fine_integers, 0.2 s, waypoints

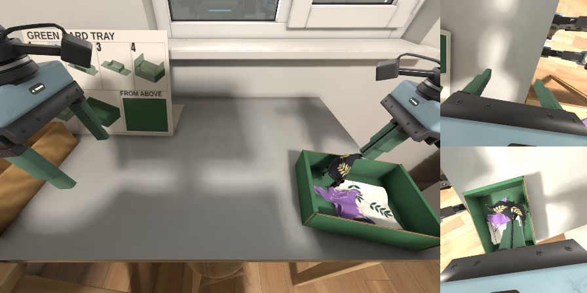R 464 -298 908, 2 19 -98, 97 -22 -2, 2. L 417 216 954, -2 -13 -99, -100 -1 2, 91. Base. Head 0 46. Camera 241 0 1152, 70 0 -72, 0 -100 0
46442,-29845,90846,-23446,-18654,-2087,191,41682,21584,95446,21526,-21376,1144,9068,0,0,0,-10,7986

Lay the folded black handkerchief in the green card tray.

45567,-30392,90161,-23738,-18313,-2123,0,41681,21583,95448,21523,-21377,1130,9068,7,-9,-3,-10,7978
